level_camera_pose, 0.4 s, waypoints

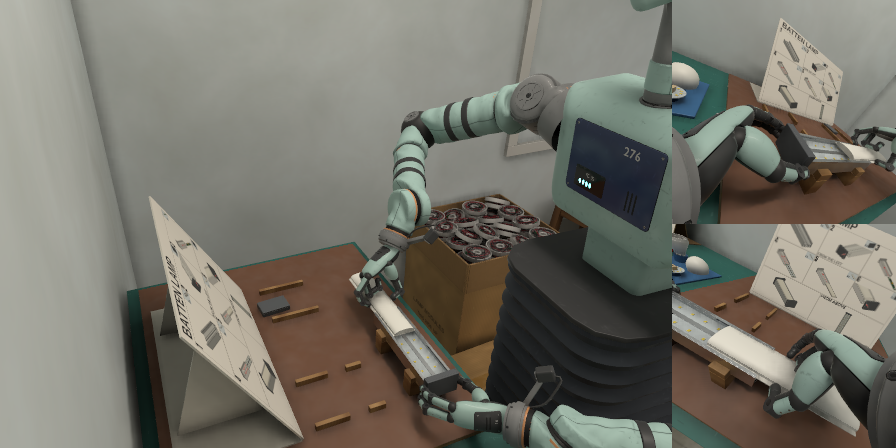R 90 652 828, 16 91 -37, -92 1 -38, 28, tips 12 13 91, 13 69 92, 5 38 53. L 174 656 618, -37 25 90, 93 2 37, 54, tips 14 -7 104, 17 -73 105, 4 -73 105. Base. Camera 1532, 0 49 87, 100 0 0
R523663457516591463408501462028t500500500i500500500m500500500 L543664405463525590593502537054t500500500i500500500m500500500 B500500500

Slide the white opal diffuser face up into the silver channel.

R524663455516591463408501461012t500509497i502488497 L543664405463525590593502537038t501468493i499520498m500512498
